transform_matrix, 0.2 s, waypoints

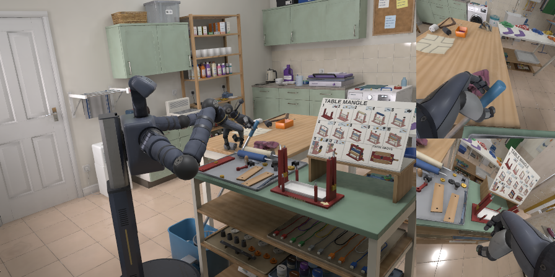R 410 -346 264, 0 0 -100, 100 0 0, 25, tips 15 19 124, 15 74 126, 6 44 74, -10 40 66, -21 39 60. L 808 322 149, 39 -57 -72, -71 -69 16, 40, tips 15 -19 124, 24 -74 125, 6 -74 125, -10 -40 66, -22 -39 60. Base. Camera -105 -1706 701, 27 93 -26, 95 -30 -8
right matrix: -0.003 1.000 -0.003 0.410 1.000 0.003 0.000 -0.346 0.000 -0.003 -1.000 0.264; gripper: 0.025; thumb: 0.015 0.019 0.124; index: 0.015 0.074 0.126; middle: 0.006 0.044 0.074; ring: -0.010 0.040 0.066; little: -0.021 0.039 0.060
left matrix: 0.583 -0.711 0.393 0.808 -0.451 -0.685 -0.572 0.322 0.676 0.156 -0.720 0.149; gripper: 0.040; thumb: 0.015 -0.019 0.124; index: 0.024 -0.074 0.125; middle: 0.006 -0.074 0.125; ring: -0.010 -0.040 0.066; little: -0.022 -0.039 0.060
base: 0.000 0.000 0.000

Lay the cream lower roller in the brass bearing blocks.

right gripper: 0.024; index: 0.015 0.073 0.126; ring: -0.010 0.040 0.065
left gripper: 0.032; thumb: 0.015 -0.023 0.124; index: 0.024 -0.069 0.125; middle: 0.006 -0.069 0.125; ring: -0.010 -0.040 0.065; little: -0.021 -0.039 0.060
